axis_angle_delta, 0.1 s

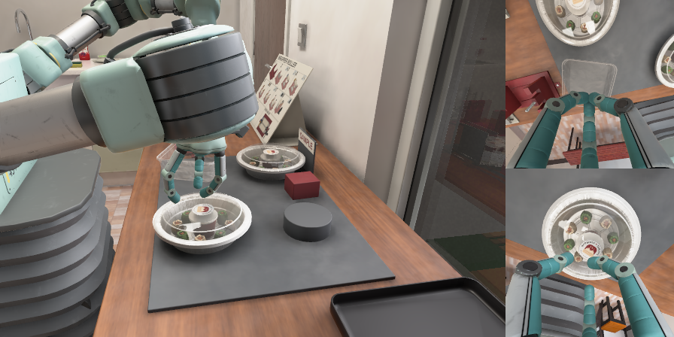R 405 -60 111, -11 1 -99, -16 -99 1, 45, tips 0 -36 146, 11 -2 145, -39 22 147. L 479 241 206, 0 0 -100, 17 -99 0, 0, tips 0 7 146, 7 -5 146, -7 -5 147. Base. Camera 331 -656 425, 27 87 -41, 96 -29 2

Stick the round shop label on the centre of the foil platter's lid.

right position: -0.6 -2.0 2.8; rotation: -0.18 -0.98 0.00 0.9; gripper: 8.8; thumb: 0.0 -2.1 0.1; index: 3.2 2.7 0.3; middle: -1.1 0.7 0.0
left position: 0.0 0.0 0.0; gripper: 9.0; thumb: 0.0 5.8 0.6; index: 5.2 -3.0 0.5; middle: -5.0 -2.9 0.5
